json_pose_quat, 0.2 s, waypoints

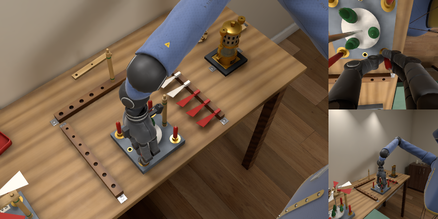R 588 138 923, -8 6 -99, -98 19 9, 0, tips 0 -9 176, 15 6 177, -15 14 178. Base. Camera 192 506 1972, 35 -42 -84, -76 -64 0
{"arm": {"position": [0.588, 0.138, 0.923], "rotation": [0.013, 0.635, -0.770, -0.051], "gripper": 0.000, "thumb": [0.000, -0.009, 0.176], "index": [0.015, 0.006, 0.177], "middle": [-0.015, 0.014, 0.178]}, "base": [0.000, 0.000, 0.000]}

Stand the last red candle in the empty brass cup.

{"arm": {"position": [0.589, 0.138, 0.916], "rotation": [0.012, 0.635, -0.770, -0.051], "thumb": [0.000, -0.006, 0.175], "index": [0.015, 0.005, 0.176], "middle": [-0.015, 0.010, 0.176]}}
